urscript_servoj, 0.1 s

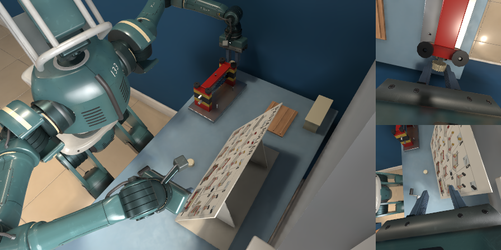R joints 102 45 -87 97 -56 75 -40, 458 -90 278, -7 57 -82, 100 5 -5, 50. L joints 86 116 -95 107 -83 76 -104, 245 563 104, 12 -11 -99, -99 5 -13, 29. Torso joints 330. Base. Camera 695 -306 950, -39 46 -80, 81 58 -7
servoj([1.7726, 0.7789, -1.5176, 1.6894, -0.9827, 1.3053, -0.6916]) # right
rq_move(138) # right
servoj([1.5036, 2.0305, -1.6508, 1.8618, -1.4537, 1.3280, -1.8220]) # left
rq_move(187) # left
set_torso([0.330])
set_base([0.000, 0.000, 0.0000])

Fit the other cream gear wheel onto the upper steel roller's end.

servoj([1.5019, 2.0322, -1.6490, 1.8713, -1.4540, 1.3274, -1.8140]) # left
rq_move(208) # left
set_base([0.000, 0.000, -0.0002])
